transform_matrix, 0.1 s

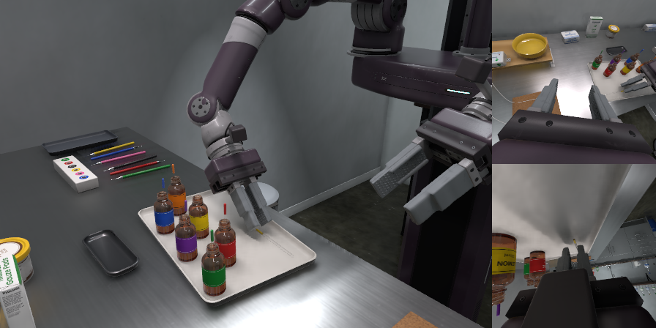R 565 -47 883, 5 71 -70, -100 7 0, 16. L 555 198 1026, 75 -32 -59, -41 -91 -3, 60. Camera 961 411 1252, -58 -71 -40, -77 63 -1
right matrix: -0.056 -0.997 0.050 0.565 -0.702 0.075 0.709 -0.047 -0.710 0.005 -0.704 0.883; gripper: 0.016
left matrix: 0.527 -0.409 0.745 0.555 -0.260 -0.912 -0.316 0.198 0.809 -0.027 -0.587 1.026; gripper: 0.060

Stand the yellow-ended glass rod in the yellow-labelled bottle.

right matrix: -0.055 -0.997 0.051 0.565 -0.702 0.075 0.709 -0.047 -0.710 0.003 -0.704 0.883
